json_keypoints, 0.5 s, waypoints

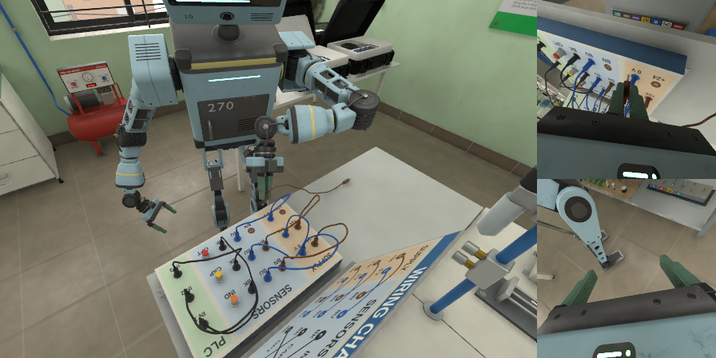R 75 -374 481, 27 63 -73, 90 -44 -5, 110. L 450 13 943, 59 -17 -79, -13 94 -30, 11. Base. Camera 952 -153 1512, -69 24 -69, 31 95 3
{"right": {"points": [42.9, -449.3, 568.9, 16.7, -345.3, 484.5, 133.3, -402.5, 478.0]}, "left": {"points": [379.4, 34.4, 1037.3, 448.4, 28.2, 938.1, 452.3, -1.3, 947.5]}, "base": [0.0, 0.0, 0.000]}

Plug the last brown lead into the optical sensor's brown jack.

{"right": {"points": [42.8, -449.2, 568.8, 16.6, -345.1, 484.5, 133.2, -402.3, 478.0]}, "left": {"points": [428.9, -41.5, 1024.5, 505.8, -37.4, 931.9, 504.1, -57.6, 931.7]}, "base": [0.0, 0.1, 0.000]}
